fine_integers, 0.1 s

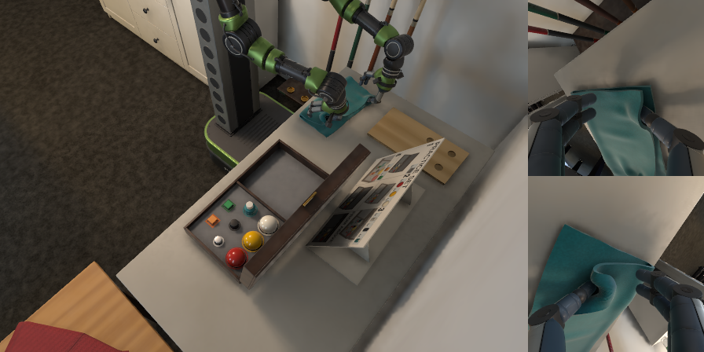R 476 -97 32, -48 5 -87, -76 -52 39, 54, tips 0 -37 145, 12 35 146, -12 35 146. L 537 120 32, -48 4 -88, 76 -49 -44, 53, tips 0 35 145, 12 -35 146, -12 -35 147. Base. Camera 946 -882 1120, -36 36 -86, 74 68 -3
47631,-9737,3174,24800,-14193,-6745,5448,0,-3655,14547,1151,3523,14645,-1152,3484,14647,53661,11968,3226,-24184,-14058,5907,5295,0,3512,14454,1152,-3485,14648,-1151,-3501,14687,0,0,0

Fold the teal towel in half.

48298,-9804,3010,25867,-14831,-4170,6473,0,-4648,14699,1151,3606,14621,-1152,3541,14654,54322,11914,3057,-25390,-14777,3767,6610,0,4826,14628,1152,-3508,14653,-1151,-3598,14657,5,8,-1
